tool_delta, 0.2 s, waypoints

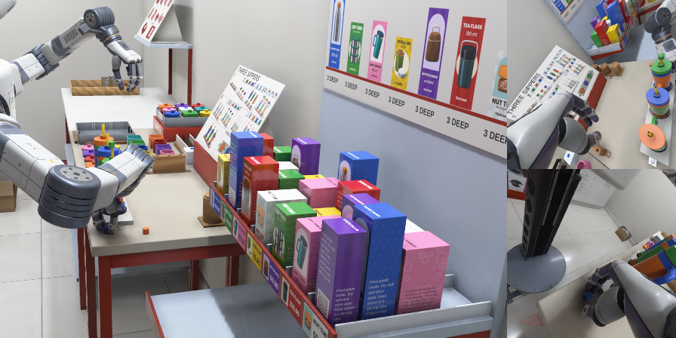R -347 605 1396, 0 100 0, -75 0 66, 23, tips 15 28 124, 24 66 125, 7 66 125, -10 41 66, -22 39 60. L -376 309 1800, 0 100 0, -93 0 37, 15, tips 15 -32 124, 24 -62 125, 6 -62 125, -10 -40 66, -22 -39 60. Base. Camera 1471, 1 29 96, 100 -5 0

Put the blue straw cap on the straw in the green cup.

R500500500500500500495t500503501i500495500m500495500r500500500l500500500 L500500500t500500500i500500500m500500500r500500499l500500500 B500500500
